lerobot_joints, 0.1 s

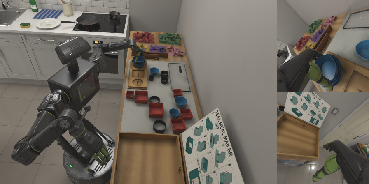R joints 92 72 -49 107 -98 101 -150, 433 -372 309, 0 0 -100, 100 0 0, 96, tips 15 -12 123, 21 106 124, 4 106 125, -13 107 122, -28 104 102. L joints 113 130 -96 113 48 -90 62, 158 681 99, 1 0 -100, -10 -99 0, 96, tips 14 14 122, 21 -103 125, 4 -101 125, -12 -97 122, -28 -107 100. Torso joints 411. Base. Camera 770 -729 1140, -28 67 -69, 90 43 5
{"right_j1.pos": 92.3, "right_j2.pos": 71.7, "right_j3.pos": -48.5, "right_j4.pos": 106.5, "right_j5.pos": -97.6, "right_j6.pos": 100.7, "right_j7.pos": -149.7, "right_grip.pos": 100, "right_thumb_x.pos": 14.9, "right_thumb_y.pos": -12.0, "right_thumb_z.pos": 123.1, "right_index_x.pos": 21.1, "right_index_y.pos": 105.6, "right_index_z.pos": 124.2, "right_middle_x.pos": 3.9, "right_middle_y.pos": 106.3, "right_middle_z.pos": 125.3, "right_ring_x.pos": -12.6, "right_ring_y.pos": 106.7, "right_ring_z.pos": 121.6, "right_little_x.pos": -28.2, "right_little_y.pos": 104.3, "right_little_z.pos": 102.2, "left_j1.pos": 112.7, "left_j2.pos": 129.5, "left_j3.pos": -95.9, "left_j4.pos": 112.9, "left_j5.pos": 47.8, "left_j6.pos": -89.7, "left_j7.pos": 62.1, "left_grip.pos": 100, "left_thumb_x.pos": 14.2, "left_thumb_y.pos": 14.0, "left_thumb_z.pos": 122.2, "left_index_x.pos": 20.9, "left_index_y.pos": -102.8, "left_index_z.pos": 125.1, "left_middle_x.pos": 3.8, "left_middle_y.pos": -101.0, "left_middle_z.pos": 125.2, "left_ring_x.pos": -12.5, "left_ring_y.pos": -97.5, "left_ring_z.pos": 121.6, "left_little_x.pos": -28.0, "left_little_y.pos": -106.9, "left_little_z.pos": 100.4, "t1.pos": 411.0, "forward.pos": 0.0, "left.pos": 0.0, "turn_left.pos": 0.0}

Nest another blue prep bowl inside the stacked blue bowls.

{"right_j1.pos": 92.2, "right_j2.pos": 71.8, "right_j3.pos": -48.5, "right_j4.pos": 106.6, "right_j5.pos": -97.6, "right_j6.pos": 100.6, "right_j7.pos": -149.7, "right_grip.pos": 100, "right_thumb_x.pos": 14.9, "right_thumb_y.pos": -12.0, "right_thumb_z.pos": 123.1, "right_index_x.pos": 21.1, "right_index_y.pos": 105.6, "right_index_z.pos": 124.2, "right_middle_x.pos": 3.9, "right_middle_y.pos": 106.3, "right_middle_z.pos": 125.3, "right_ring_x.pos": -12.6, "right_ring_y.pos": 106.7, "right_ring_z.pos": 121.6, "right_little_x.pos": -28.2, "right_little_y.pos": 104.3, "right_little_z.pos": 102.2, "left_j1.pos": 113.9, "left_j2.pos": 129.9, "left_j3.pos": -97.8, "left_j4.pos": 112.7, "left_j5.pos": 46.7, "left_j6.pos": -88.8, "left_j7.pos": 62.3, "left_grip.pos": 89, "left_thumb_x.pos": 13.3, "left_thumb_y.pos": -0.2, "left_thumb_z.pos": 126.3, "left_index_x.pos": 20.4, "left_index_y.pos": -95.9, "left_index_z.pos": 126.8, "left_middle_x.pos": 4.0, "left_middle_y.pos": -95.7, "left_middle_z.pos": 125.6, "left_ring_x.pos": -12.5, "left_ring_y.pos": -94.4, "left_ring_z.pos": 121.5, "left_little_x.pos": -28.0, "left_little_y.pos": -106.9, "left_little_z.pos": 100.4, "t1.pos": 411.5, "forward.pos": -0.2, "left.pos": 0.2, "turn_left.pos": 0.0}
